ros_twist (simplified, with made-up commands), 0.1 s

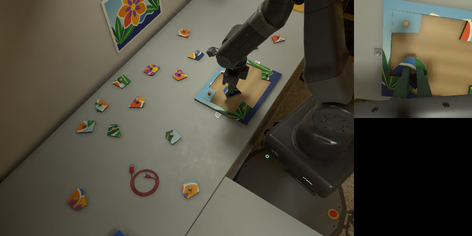R 113 -333 78, 1 -1 -100, -89 -46 -1, 11. Base. Camera 653 114 937, -30 -47 -83, -77 63 -8

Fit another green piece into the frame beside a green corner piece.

twist: {linear: {x: -0.269, y: 0.059, z: 0.001}, angular: {x: 0.00, y: 0.00, z: 1.02}}
gripper: {position: 0.000}
cmd_vel: {linear: {x: 0.000, y: 0.000}, angular: {z: 0.00}}
